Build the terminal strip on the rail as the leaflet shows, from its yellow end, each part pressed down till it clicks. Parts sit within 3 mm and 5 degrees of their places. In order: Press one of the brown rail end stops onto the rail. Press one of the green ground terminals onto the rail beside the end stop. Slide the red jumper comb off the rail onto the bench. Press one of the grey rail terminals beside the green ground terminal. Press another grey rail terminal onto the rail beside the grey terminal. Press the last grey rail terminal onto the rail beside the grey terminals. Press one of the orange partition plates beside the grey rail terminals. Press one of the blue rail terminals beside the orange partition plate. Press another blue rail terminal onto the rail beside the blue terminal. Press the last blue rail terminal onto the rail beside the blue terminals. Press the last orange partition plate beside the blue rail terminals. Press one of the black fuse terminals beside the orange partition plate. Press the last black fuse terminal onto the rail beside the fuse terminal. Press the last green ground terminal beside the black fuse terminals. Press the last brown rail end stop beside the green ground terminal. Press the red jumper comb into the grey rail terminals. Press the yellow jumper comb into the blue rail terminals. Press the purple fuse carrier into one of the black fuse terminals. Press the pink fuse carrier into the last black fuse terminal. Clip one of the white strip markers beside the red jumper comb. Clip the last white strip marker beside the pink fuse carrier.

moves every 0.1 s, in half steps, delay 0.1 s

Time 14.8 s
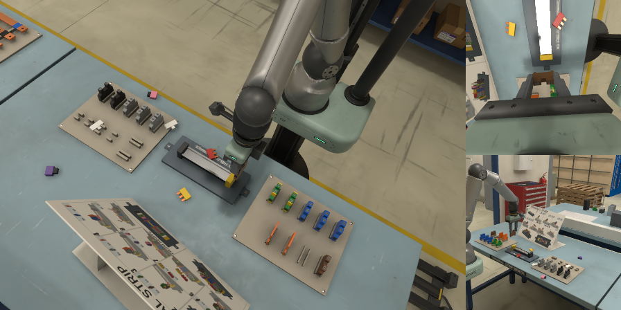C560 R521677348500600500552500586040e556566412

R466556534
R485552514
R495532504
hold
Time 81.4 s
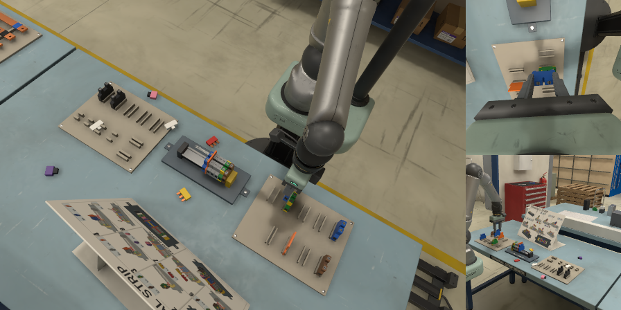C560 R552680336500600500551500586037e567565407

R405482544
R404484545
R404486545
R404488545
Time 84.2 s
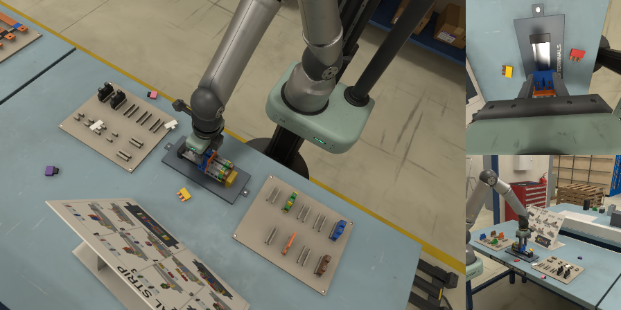C560 R501695361500600500552500586037e543572409

R502496501
hold
hold
R500500500
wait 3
R500500500500500500514
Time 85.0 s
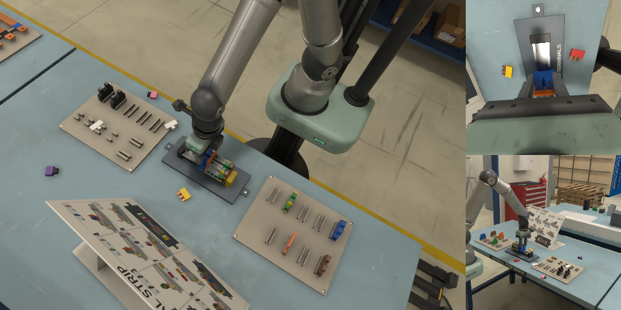C560 R501695361500600500552500586037e543572409

hold
hold
hold
R500492500
R503472499
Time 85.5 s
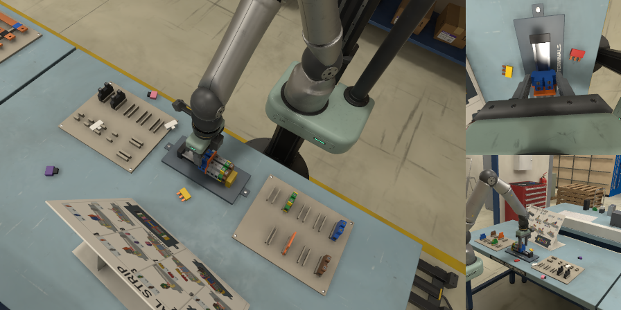C560 R502695361500600500552500586051e543572409

R512458495
R535462484
R559474470
R582484460
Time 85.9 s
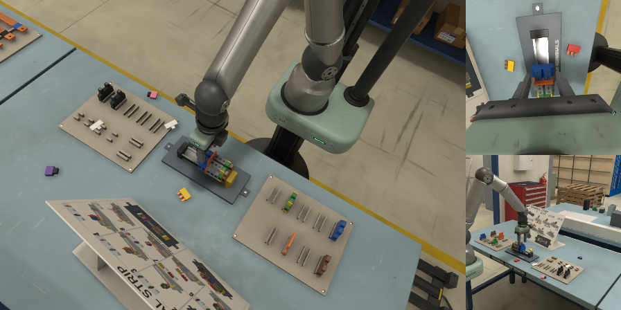C560 R507688358500600500552500586051e551569410

R595490456
R599492454
R597496453
R597500453
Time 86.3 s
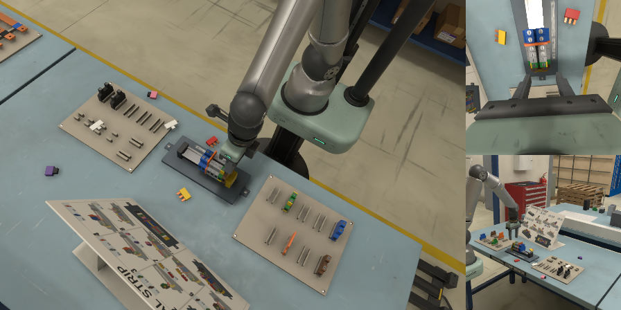C560 R527685348500600500552500586051e560567407

R598500451
R597500453
R597502453
R597502453
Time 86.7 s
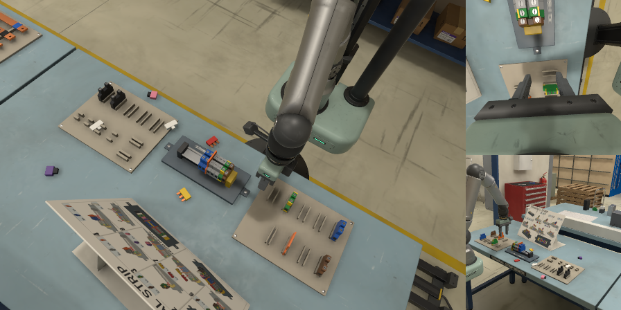C560 R549685337500600501552500586051e564567402

R598504451
R599506454
R597506453
R597508453
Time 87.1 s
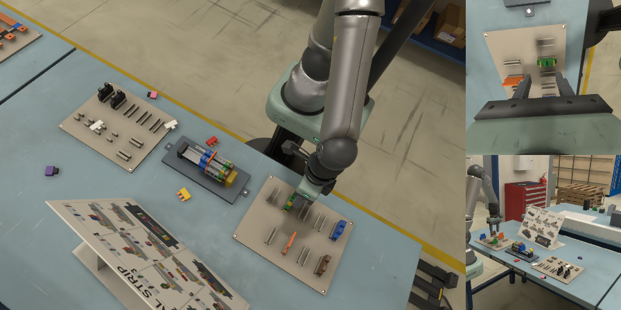C560 R570686327500600501552500586051e566569393

R596512455
R590518458
R575524463
R546532476
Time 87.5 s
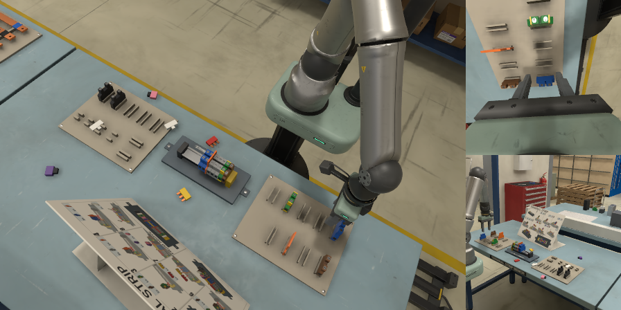C560 R591690317500600501552500586051e569574381

R521532492
R506518497
hold
hold
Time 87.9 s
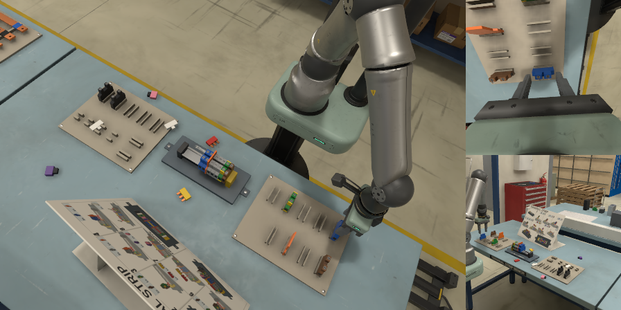C560 R595695315500600501552500586051e569576377

hold
hold
R498514499
R498528499
R500532500
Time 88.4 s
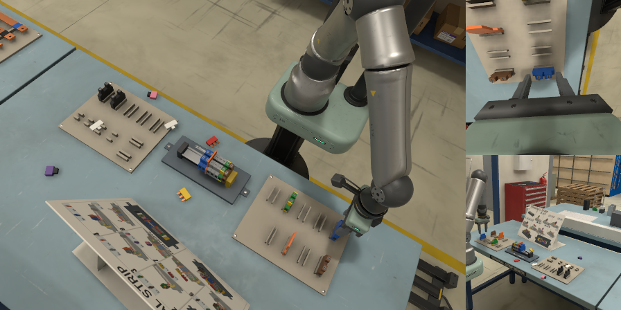C560 R595697314500600500552500586051e569577375

R500526500
R500514500
hold
hold
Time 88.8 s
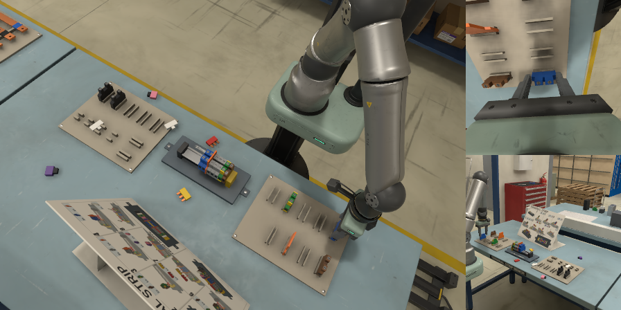C560 R595701314500600500552500586051e569579373

R500502500500500500460
R500502500500500500460
R499500502500500500460
R499500502500500500490
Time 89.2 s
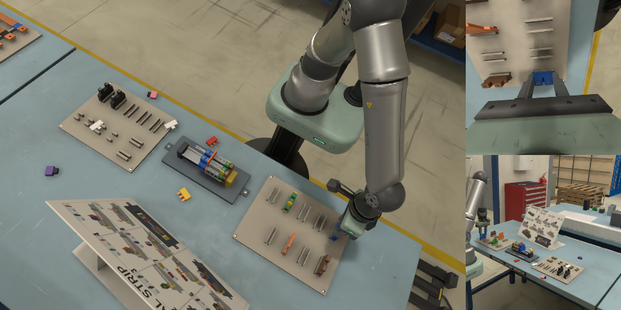C560 R595701314500600500552500586037e569579373

R500500500500500500490
R500500500500500500490
hold
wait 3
R500480500
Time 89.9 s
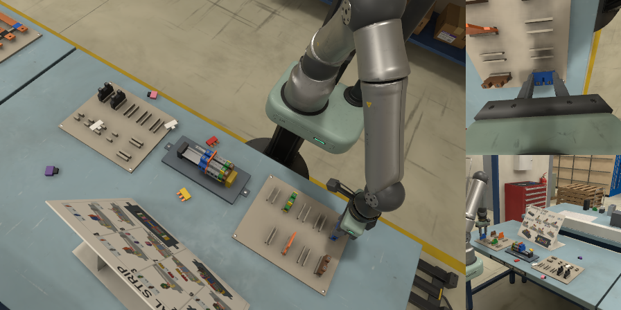C560 R595701315500600500552500586037e569579373

R496460502
R475454511
R452460523
R428466536
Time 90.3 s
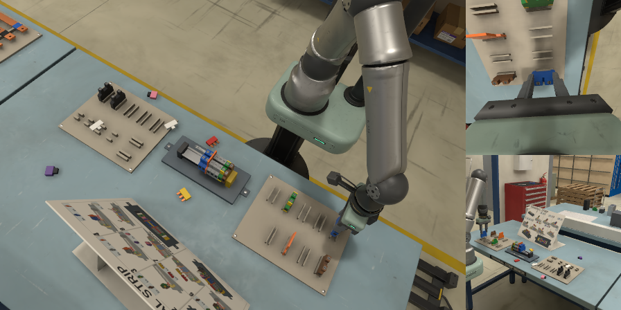C560 R590693317500600500552500586037e568574381

R412468543
R405470546
R405474546
R404476545
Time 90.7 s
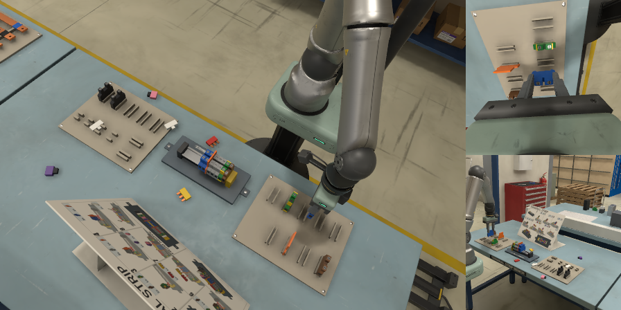C560 R570686327500600500552500586037e565568396

R403478547
R404478548
R404478545
R403480547
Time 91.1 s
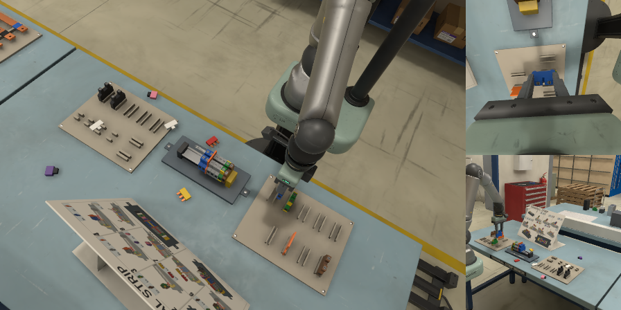C560 R548681338500600500552500586037e566566406

R403482547
R403484547
R403486547
R403486547
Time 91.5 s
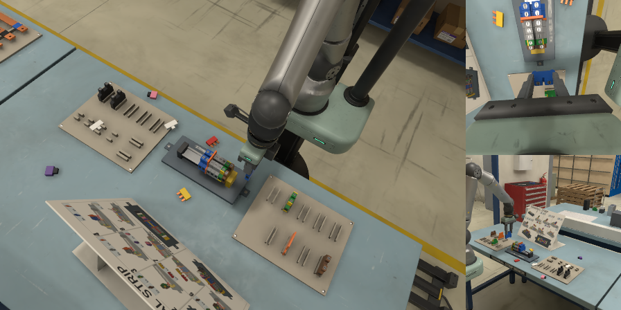C560 R527678349500600500551500586037e564565411

R403490547
R403496547e462508513
R405502546
R418516540
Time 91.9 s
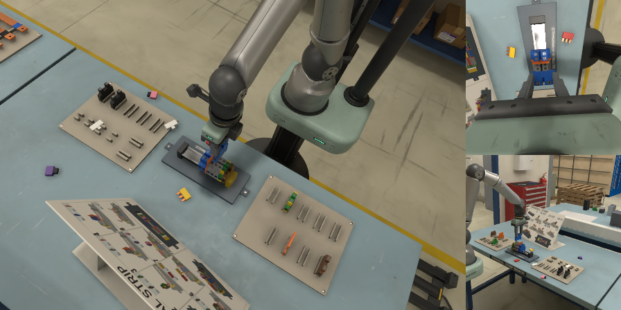C560 R506676359500600500552500586037e557567413

R438534531
R464548518
R487550506
R498532499
